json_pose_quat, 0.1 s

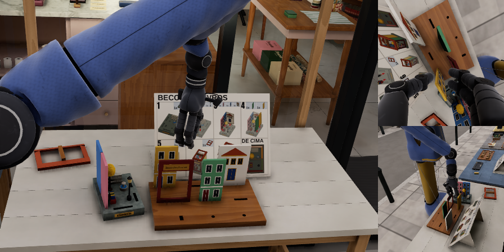R 561 -705 230, -2 2 -100, -83 56 3, 32, tips 0 -28 176, 15 26 178, -15 27 178. Base. Camera -678 -368 993, 84 -23 -49, -21 -97 8
{"arm": {"position": [0.561, -0.705, 0.230], "rotation": [0.004, 0.471, -0.882, -0.014], "gripper": 0.032, "thumb": [0.000, -0.028, 0.176], "index": [0.015, 0.026, 0.178], "middle": [-0.015, 0.027, 0.178]}, "base": [0.000, 0.000, 0.000]}

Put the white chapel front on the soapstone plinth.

{"arm": {"position": [0.568, -0.770, 0.233], "rotation": [0.004, 0.557, -0.831, -0.005]}}
